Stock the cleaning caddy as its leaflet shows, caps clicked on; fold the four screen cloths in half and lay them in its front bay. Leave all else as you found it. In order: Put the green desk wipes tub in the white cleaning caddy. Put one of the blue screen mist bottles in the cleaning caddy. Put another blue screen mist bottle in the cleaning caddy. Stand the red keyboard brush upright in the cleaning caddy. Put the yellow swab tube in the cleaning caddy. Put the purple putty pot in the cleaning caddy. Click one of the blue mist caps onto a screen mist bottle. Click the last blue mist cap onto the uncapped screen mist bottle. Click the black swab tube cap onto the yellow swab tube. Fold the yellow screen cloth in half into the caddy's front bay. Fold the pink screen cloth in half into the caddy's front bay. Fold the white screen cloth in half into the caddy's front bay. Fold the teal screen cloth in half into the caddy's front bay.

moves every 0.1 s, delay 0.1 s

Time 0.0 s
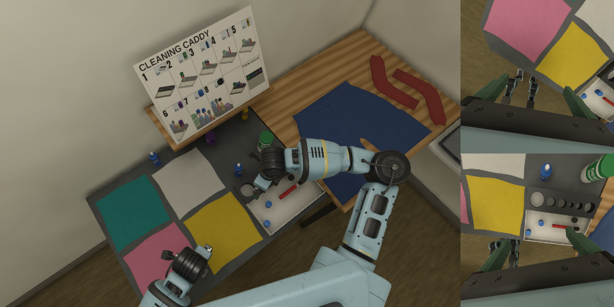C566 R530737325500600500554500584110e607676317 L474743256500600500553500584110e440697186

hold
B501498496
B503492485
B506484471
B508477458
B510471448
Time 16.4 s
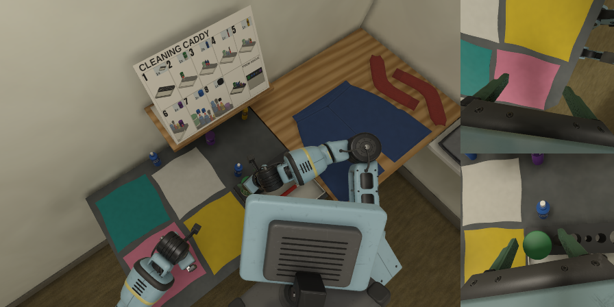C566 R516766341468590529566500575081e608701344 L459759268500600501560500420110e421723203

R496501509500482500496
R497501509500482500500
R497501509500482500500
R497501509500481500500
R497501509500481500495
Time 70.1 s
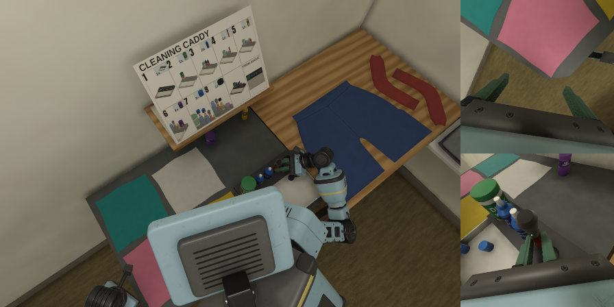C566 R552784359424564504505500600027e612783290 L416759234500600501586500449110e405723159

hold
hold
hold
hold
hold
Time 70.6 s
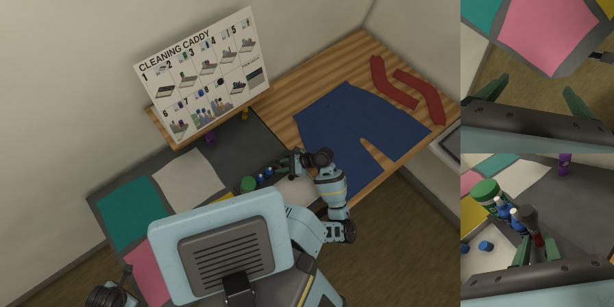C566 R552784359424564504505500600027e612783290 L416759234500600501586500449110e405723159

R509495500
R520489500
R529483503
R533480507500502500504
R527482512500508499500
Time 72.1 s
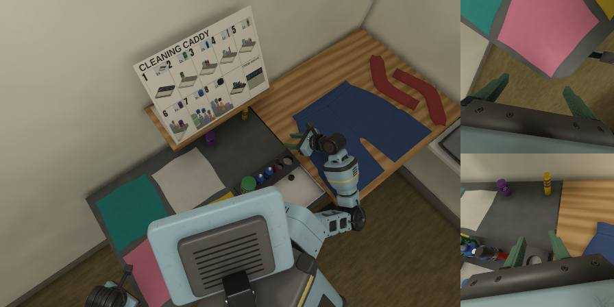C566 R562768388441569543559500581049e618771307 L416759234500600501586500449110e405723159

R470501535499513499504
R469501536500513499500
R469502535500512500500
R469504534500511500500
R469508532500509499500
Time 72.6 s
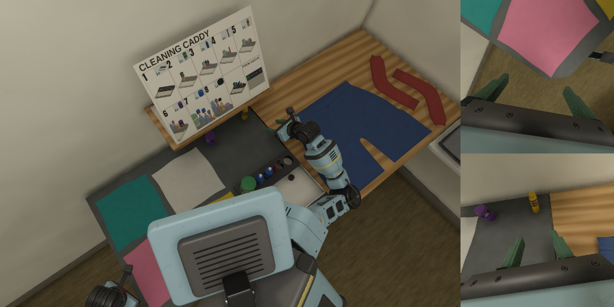C566 R545769407453570554576500565053e612765326 L416759234500600501586500449110e405723159

R468512531500505499500
R468515529
R471516525
R475514521500500500500
R481511516
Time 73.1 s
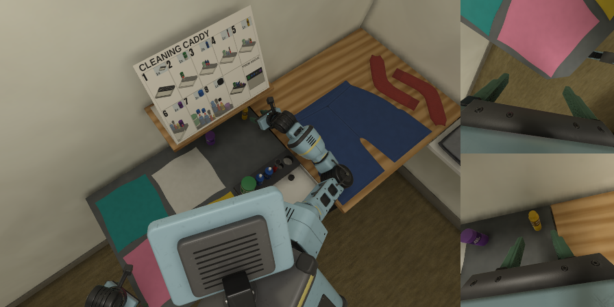C566 R529776423458571557580500560053e604757341 L416759234500600501586500449110e405723159

R486508511
R493504505
hold
hold
hold
hold
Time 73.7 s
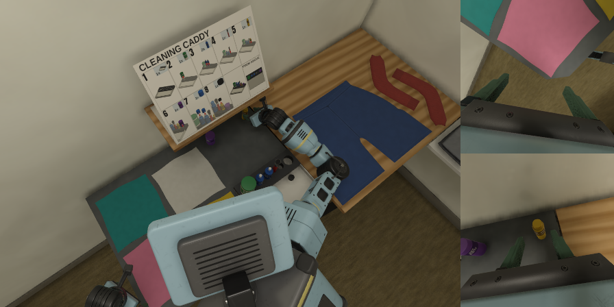C566 R524778427458571557580500560053e602755344 L416759234500600501586500449110e405723159

R500501500
hold
hold
R499500500
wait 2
R498505503
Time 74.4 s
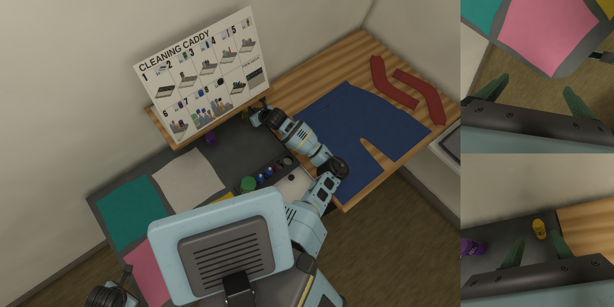C566 R524779427458571557580500560053e602755344 L416759234500600501586500449110e405723159

R496510507500500500496
R494515511
R492519513499500501497
R493519513
R494516512500500500500
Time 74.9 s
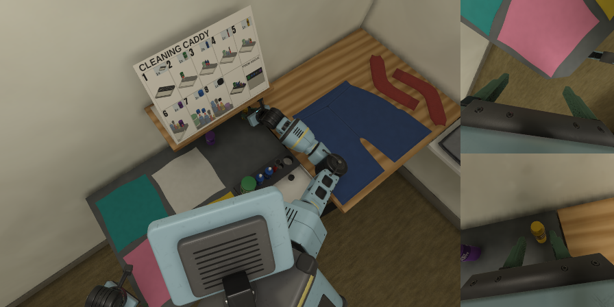C566 R521786431457571556580501560047e599752348 L416759234500600501586500449110e405723159

R495511509
R497508506
R499504503
hold
R500500500
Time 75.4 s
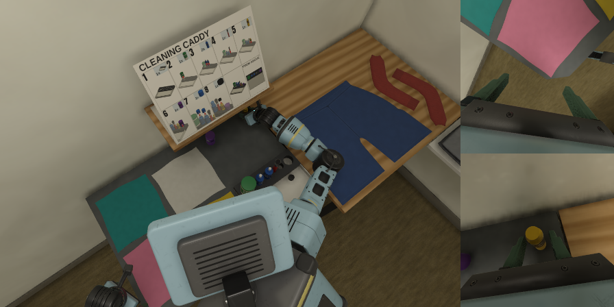C566 R519790435457571556580500560047e597751350 L416759234500600501586500449110e405723159

hold
R500500500500500500496
R500500500
R500500500500500500496
hold
R500500500500500500496
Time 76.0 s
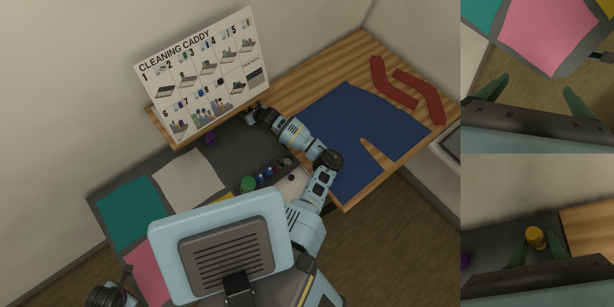C566 R519790435457571556580500560039e597751350 L416759234500600501586500449110e405723159

hold
R500500500500500500496
hold
R500500500500500500496
hold
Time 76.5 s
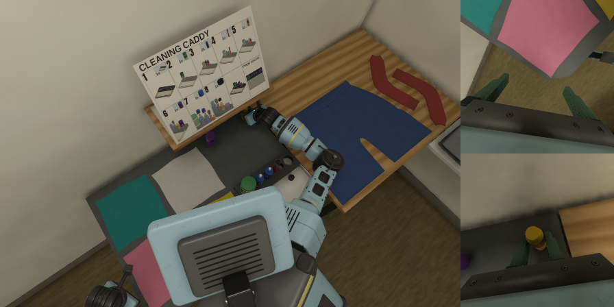C566 R519790435457571556580500560027e597751350 L416759234500600501586500449110e405723159

R500500500500500500496
hold
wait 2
R502489497500500500506
R504479493
R508474486500496500500
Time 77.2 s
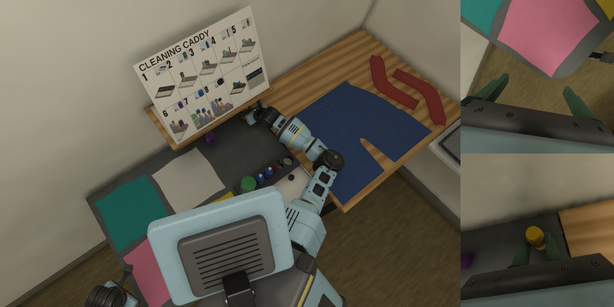C566 R520786434457571556580500560027e598751349 L416759234500600501586500449110e405723159

R513475481500492500500
R517482476500487500500
R519489473500484500500
R520493471500482500500
R520494470500481500500
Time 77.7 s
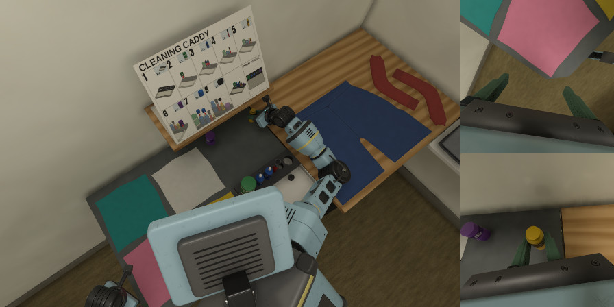C566 R529777421445571545563500577027e605759339 L416759234500600501586500449110e405723159

R520495469500481500500
R521495469500480499500
R521496469500480499500
R519497469500481500500
R516498470500481500500
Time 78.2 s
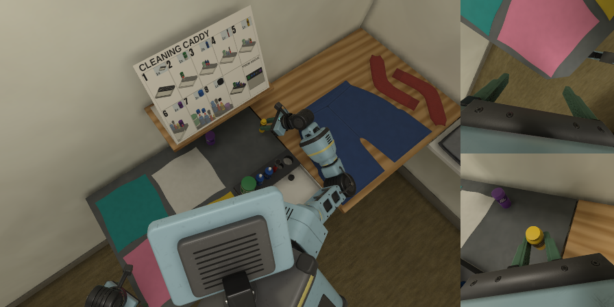C566 R540774404433571523533500594027e611764329 L416759234500600501586500449110e405723159

R514500471500481500500
R513501471499481500500
R513502472499481500500
R513502472500481500500
R513502472500481500500
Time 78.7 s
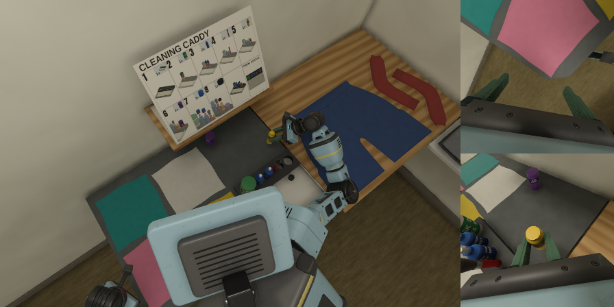C566 R547774389429570499498500600027e613766324 L416759234500600501586500449110e405723159

R513501472500481500500
R513502472500481499500e506495495
R513503472500482499500e510490493
R512503472499483500500e513485492
R510504468499486500500e516484486
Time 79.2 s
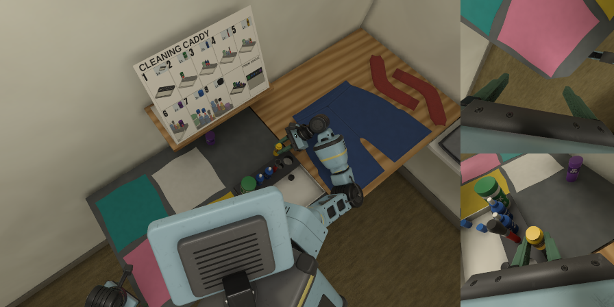C566 R554775374434571475465500594027e617762320 L416759234500600501586500449110e405723159

R508505467500489500500e515490480
R505507474500493500500
R503508485
R501506494500499500500
R500502499500499500500
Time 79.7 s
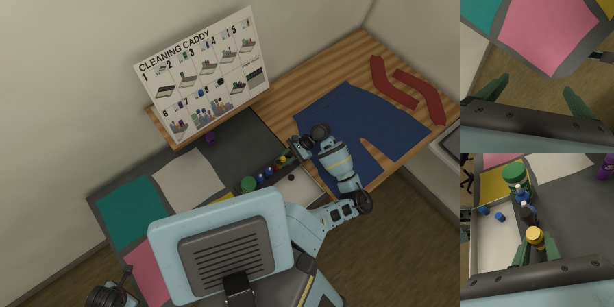C566 R557779363437571468455500589027e622761313 L416759234500600501586500449110e405723159

hold
R500500500
hold
R500502501
R500503502
R500505502
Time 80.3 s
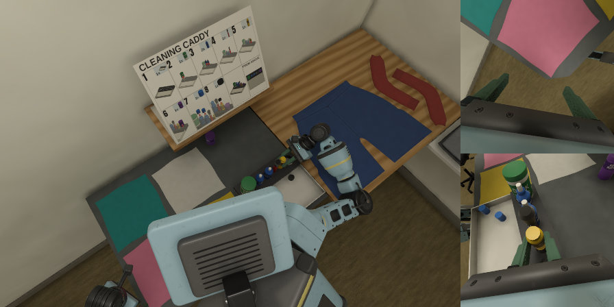C566 R557779363437571468454500589027e621761313 L416759233500600501586500449110e405723159

R501506501
R501506500
R500505500
R500500500
hold
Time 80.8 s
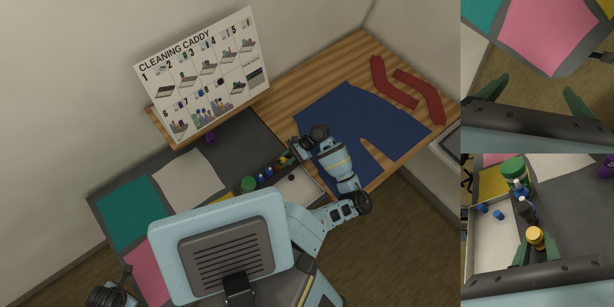C566 R557781363437570468454500589027e621761313 L416758233500600501586500449110e405723159

hold
hold
hold
hold
hold
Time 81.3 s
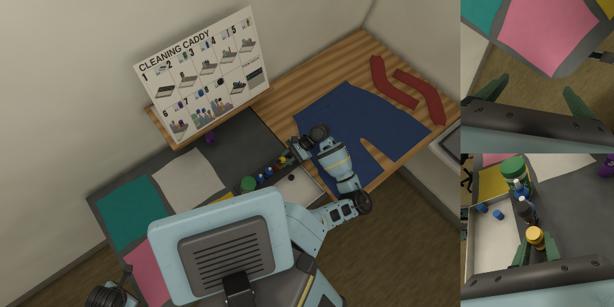C566 R557781363437571468454500589027e621761313 L416759233500600501586500449110e405723159

hold
hold
hold
R501500501
R502500502
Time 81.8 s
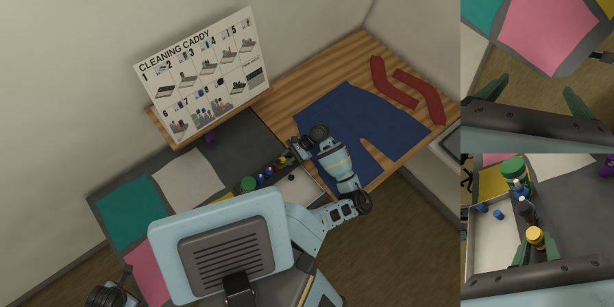C566 R557781363437571468454500589027e621761313 L416759234500600501586500449110e405723159

R502501502
R501503501
R500505500
R500506500
R500506500
